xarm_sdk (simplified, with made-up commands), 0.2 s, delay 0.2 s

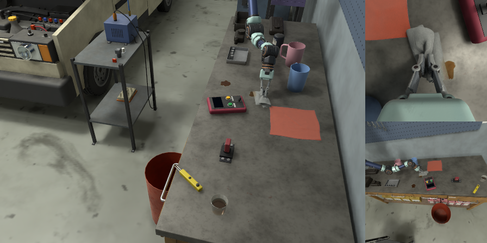R 620 183 911, 53 1 -85, 2 -100 0, 7. Base. Camera 2106 115 1911, -74 -20 -64, -25 97 -1
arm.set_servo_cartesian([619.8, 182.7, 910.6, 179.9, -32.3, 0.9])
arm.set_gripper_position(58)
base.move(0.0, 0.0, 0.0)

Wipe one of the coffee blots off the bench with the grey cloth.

arm.set_servo_cartesian([619.0, 182.3, 907.1, 180.0, -32.3, 1.0])
arm.set_gripper_position(69)
